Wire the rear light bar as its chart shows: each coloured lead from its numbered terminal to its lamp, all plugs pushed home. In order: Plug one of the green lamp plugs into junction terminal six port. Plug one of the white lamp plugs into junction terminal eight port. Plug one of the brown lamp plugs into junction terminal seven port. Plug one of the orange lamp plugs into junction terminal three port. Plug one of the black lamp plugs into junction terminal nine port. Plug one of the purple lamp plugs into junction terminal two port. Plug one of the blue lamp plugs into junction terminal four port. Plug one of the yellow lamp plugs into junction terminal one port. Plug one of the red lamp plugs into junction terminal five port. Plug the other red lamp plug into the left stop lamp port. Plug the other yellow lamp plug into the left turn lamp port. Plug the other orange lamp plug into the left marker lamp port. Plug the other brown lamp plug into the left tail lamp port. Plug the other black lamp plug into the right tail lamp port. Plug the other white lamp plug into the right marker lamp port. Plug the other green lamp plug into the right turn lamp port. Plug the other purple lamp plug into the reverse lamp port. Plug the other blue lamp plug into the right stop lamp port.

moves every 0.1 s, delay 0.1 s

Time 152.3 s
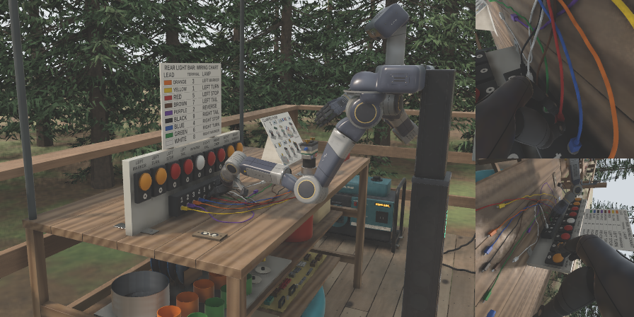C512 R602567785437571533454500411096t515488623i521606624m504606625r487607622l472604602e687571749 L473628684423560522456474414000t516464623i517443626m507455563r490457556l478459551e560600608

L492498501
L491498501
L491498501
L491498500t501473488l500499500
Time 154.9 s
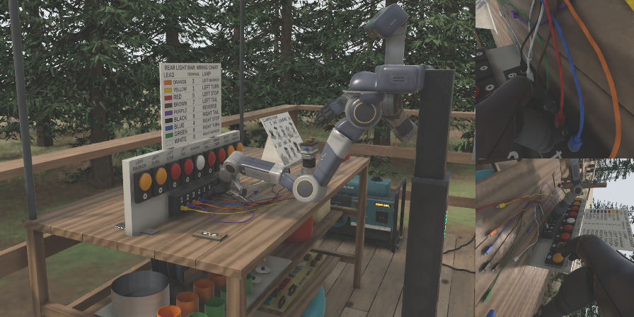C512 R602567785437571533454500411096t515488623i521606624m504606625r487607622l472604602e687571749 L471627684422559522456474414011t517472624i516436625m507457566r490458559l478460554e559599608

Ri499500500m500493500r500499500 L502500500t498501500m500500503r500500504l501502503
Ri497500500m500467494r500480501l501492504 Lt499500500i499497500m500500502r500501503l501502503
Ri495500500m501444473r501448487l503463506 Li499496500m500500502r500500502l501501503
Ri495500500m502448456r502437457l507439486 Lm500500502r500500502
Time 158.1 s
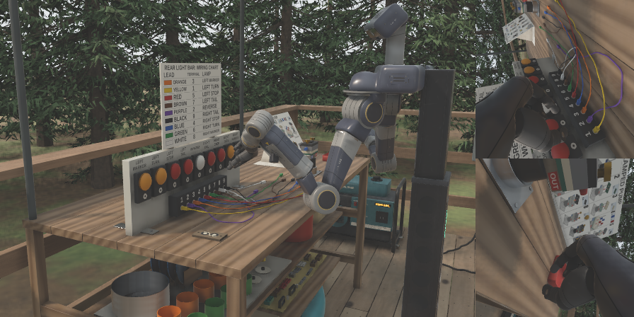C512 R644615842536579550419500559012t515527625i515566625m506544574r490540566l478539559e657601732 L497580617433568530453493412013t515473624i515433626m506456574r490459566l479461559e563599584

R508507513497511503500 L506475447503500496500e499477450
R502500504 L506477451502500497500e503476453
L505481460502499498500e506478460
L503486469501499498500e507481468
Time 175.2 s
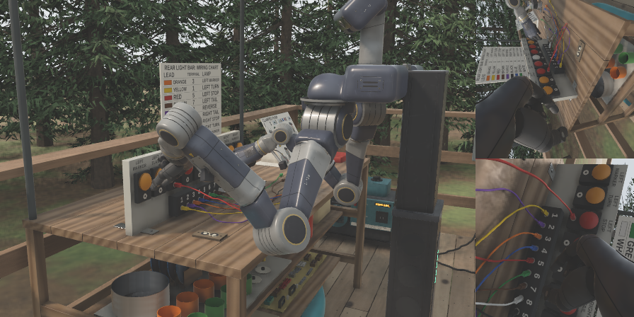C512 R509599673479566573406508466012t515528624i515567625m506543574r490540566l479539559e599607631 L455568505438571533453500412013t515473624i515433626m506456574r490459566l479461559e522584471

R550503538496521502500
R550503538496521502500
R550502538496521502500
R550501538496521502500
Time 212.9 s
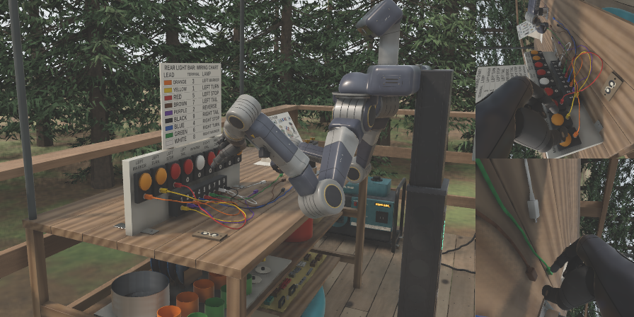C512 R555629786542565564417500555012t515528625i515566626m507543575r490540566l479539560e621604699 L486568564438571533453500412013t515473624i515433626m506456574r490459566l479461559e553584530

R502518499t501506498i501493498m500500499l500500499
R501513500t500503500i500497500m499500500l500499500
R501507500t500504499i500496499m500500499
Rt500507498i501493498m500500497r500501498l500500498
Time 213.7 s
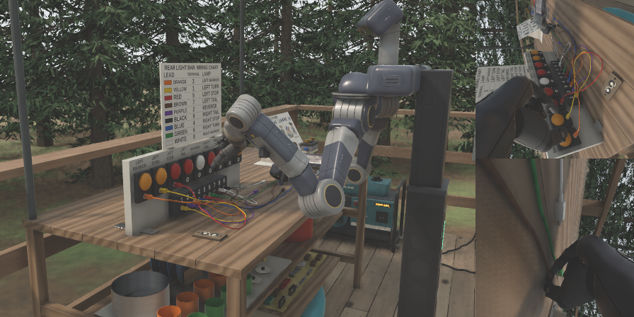C512 R556636786543562566417500555006t515531624i516561625m506543574r490540566l479540559e622605698 L486567564437571533453500412013t515473624i515433626m506456574r490459566l479461559e553584530

Rt501507498i501494498m500500497l501500497
Rt500504499i500496499m500500497r500500497
Rm500500497r500500497l501501498
Rm500500497r500500497l500500498
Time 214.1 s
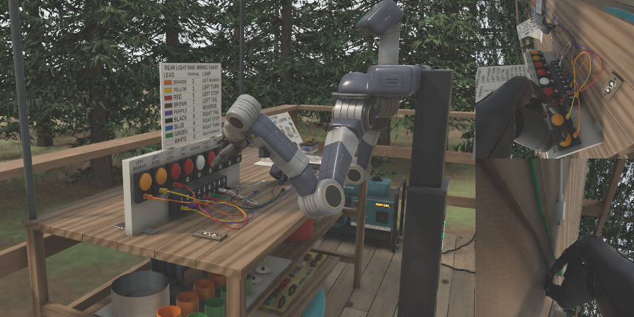C512 R555636786543562566417500555002t515534623i516559624m507544571r490540563l479540557e622605698 L486568564438571533453500412013t515473624i515433626m506456574r490459566l479461559e553584530

Rm500500497l500500498
Rt501504499i501496499m500500497r500500497l500500498
R501498500t501507498i501494498m500500497r500501498l500501498
R501489500t501512497i502489496r500501498l500501498
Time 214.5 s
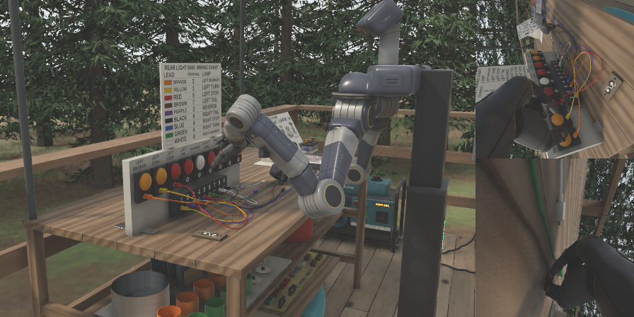C512 R556636786543562565417500555002t515534623i516558624m507544566r490540559l479541553e622605698 L486568564438571533453500412013t515473624i515433626m506456574r490459566l479461559e553584530

R501477499501498500500t501513496i502487495m500501498r500501498l500501498
R499464494501491498500t501509497i502490497m500501498
R496458485500483497500m500501498r499501498l500501498
R488464469501478496500t501509497i501490497
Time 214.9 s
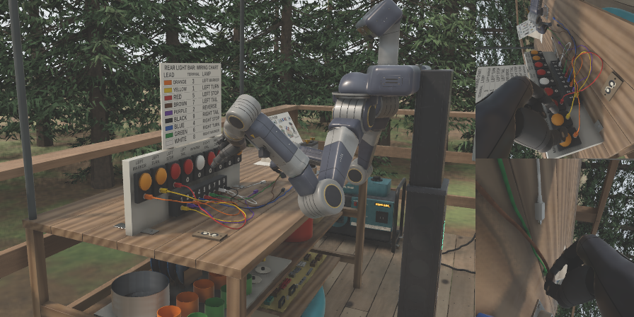C512 R554622783535561571410501543001t515535623i517558625m507545564r490541557l478541552e624605696 L486567564438571533453500412013t515473624i515433626m506456574r490459566l479461559e553584530

R480475454502476496500t501512496i501488495r499501499e513505487
R475484446501474495500t502515495i502485494m500500499r500502499
R475488445501474495500t502518494i503483493
R475489445501474496500t503520492i504481491
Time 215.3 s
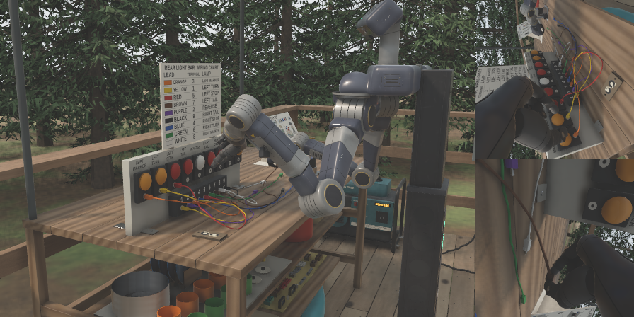C512 R543613761510557582401507507001t515535623i516558624m507545563r490543556l478542551e629608690 L486567564437571533453500412013t515473624i515433626m506456574r490459566l479461559e553584530

R475489445501475496500t503523491i504478490
R475489446501475495500t503524490i503477489
R474489446501474495500i500476488
R474490447501474496500t506524490
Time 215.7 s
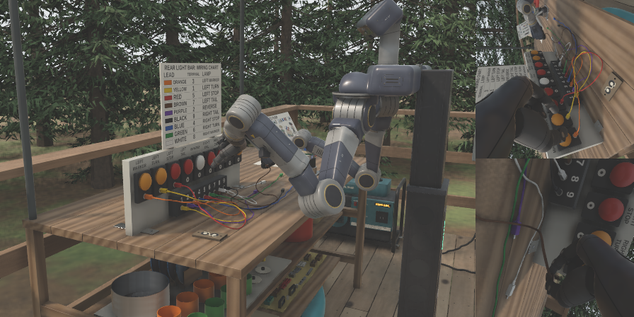C512 R530608737482556581406514469000t513536623i517557624m507545563r490543556l478542551e629608688 L486568564438571533453500412013t515473624i515433626m506456574r490459566l479461559e553584530

R474491447500475496500
R473491447500479496500i504477489e484493522
R471493448501483497500
R470496448500487498500t504522491i503480491
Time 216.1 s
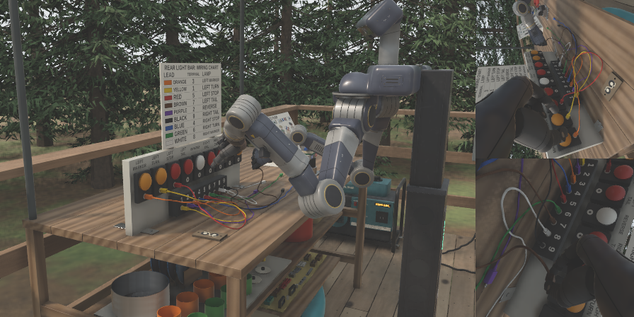C512 R514605711459556572423521439000t515536623i519557624m507545562r490543556l478542551e622605696 L486568564438571533453500412013t515473624i515433626m506456574r490459566l479461559e553584530

R470496447500489498500t504519493i502482493
R470497448500490498500t504520492i499480491
R469497448500490499500t507521491i494477489
R469497448500489499500t509522490i498475487
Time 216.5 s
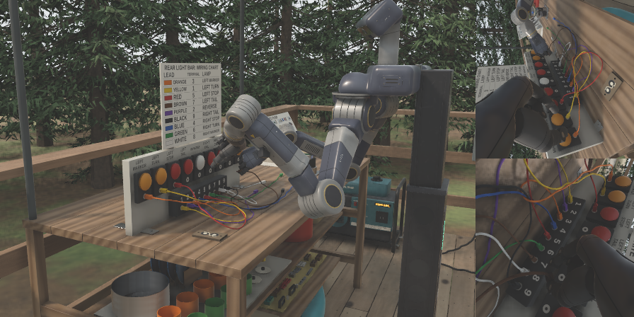C512 R502604690451557566432523430000t512537623i519558625m507545562r490543556l478542551e607600700 L486568564437571533453500412013t515473624i515433626m506456574r490459566l479461559e553584530

R469497449500489499500t510523490i502475488
R467497450500490499500
R465498452500490499500
R459501462500490499500
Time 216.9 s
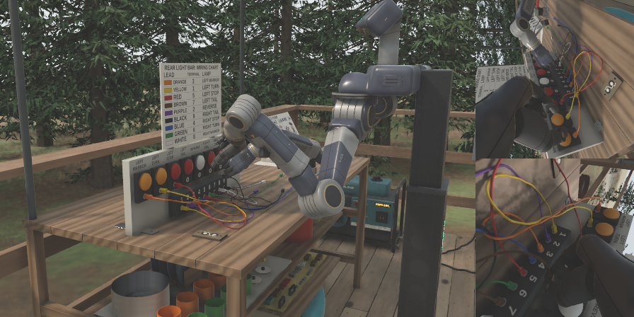C512 R486603668443558558445525421000t519536623i517558625m507545562r490543556l478542551e589591697 L486568564437571533453500412013t515473624i515433626m506456574r490459566l479461559e553584530

R454504476499490499500t502524490i504476489
R457504493499492499500
R465504505499494500500
R475503510t500523490
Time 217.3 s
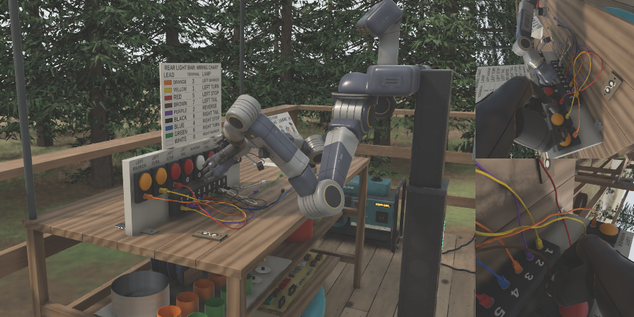C512 R467605662438560551455526415000t520536623i516558625m507545562r490543556l478542551e576580693 L486568564438571533453500412013t515473624i515433626m506456574r490459566l479461559e553584530

R484501510
R493500506
Rt498516494i503482493
Rt498508497i502490496
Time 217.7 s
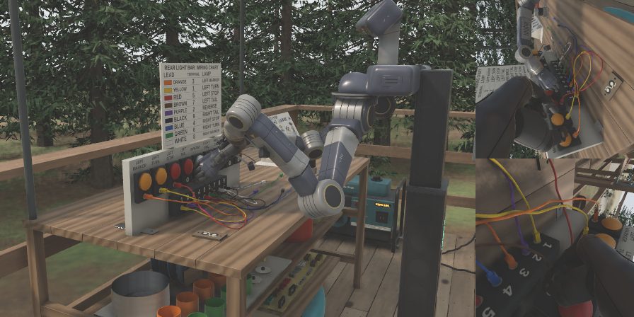C512 R463606664437559551455526414000t519536623i516558625m507545562r490543556l478542551e574578692 L486568564437571533453500412013t515473624i515433626m506456574r490459566l479461559e553584530

Rt498508497
Ri502489496
Rt499510497
hold
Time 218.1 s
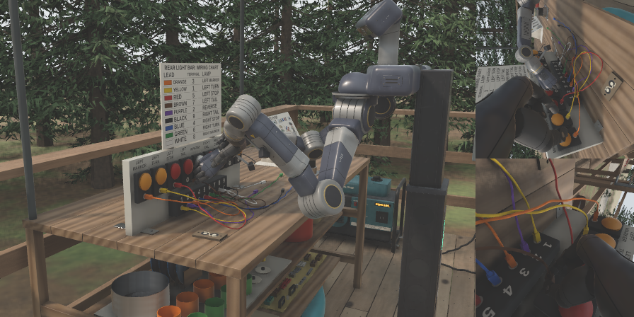C512 R463606664437559550455526414002t516535623i516558625m507545562r490543556l478542551e574578692 L486568564438571533453500412013t515473624i515433626m506456574r490459566l479461559e553584530

R502499501
hold
hold
hold
R497499503
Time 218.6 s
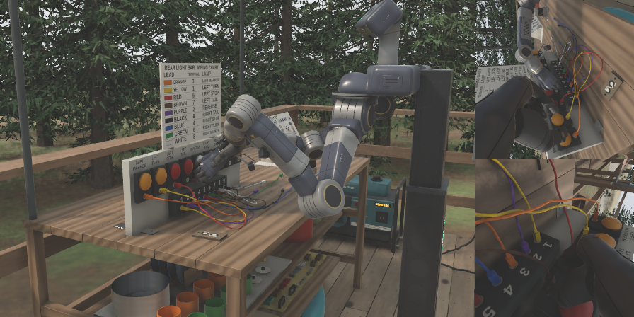C512 R463606664437559550455526414002t516535624i516558625m507545562r490543556l478542551e574578692 L486568564438571533453500412013t515473624i515433626m506456574r490459566l479461559e553584530

R493499505
R492499505501499500500
R494499504
R498499502500500500500
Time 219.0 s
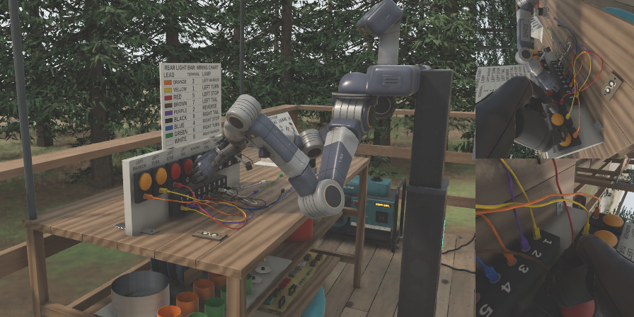C512 R459606666437559551456527414001t516535624i516558625m507545562r490543556l478542551e572575691 L486568564438571533453500412013t515473624i515433626m506456574r490459566l479461559e553584530

hold
hold
hold
R500499501
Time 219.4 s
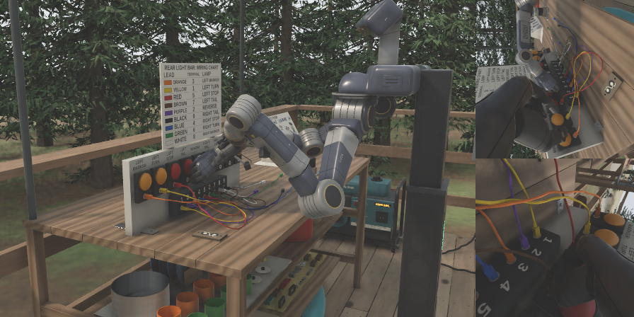C512 R459606666437559551456526414001t516535624i516558625m507545562r490543556l478542551e572575691 L486568564437571533453500412013t515473624i515433626m506456574r490459566l479461559e553584530

R499499501
R499499502t501513496i502488495
R499499504t501516495i503485494
R498499505t501519493i503482492
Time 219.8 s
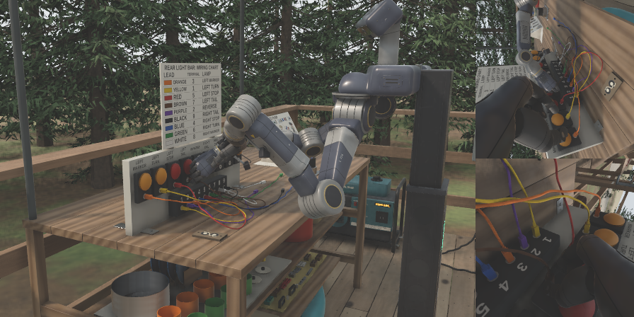C512 R459606666437559551456526414001t517535624i517557624m507545562r490543556l478542551e572574691 L486567564437571533453500412013t515473624i515433626m506456574r490459566l479461559e553584530

R498499505t501522491i503479491
R498499504t501525490i503477489
Rt502527488i504474487
hold
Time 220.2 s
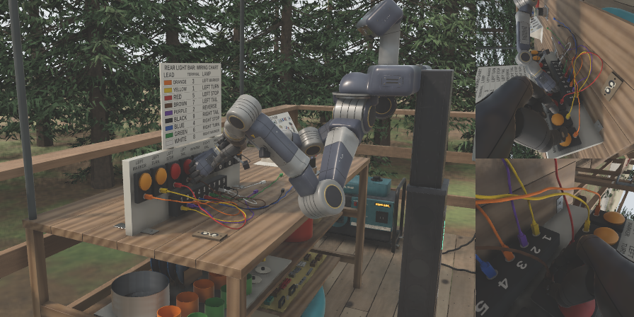C512 R458605667437559551456526414000t516536623i518557624m507545562r490543556l478542551e571574691 L486567564437571533453500412013t515473624i515433626m506456574r490459566l479461559e553584530

hold
R499501503
R498501503
R497501504
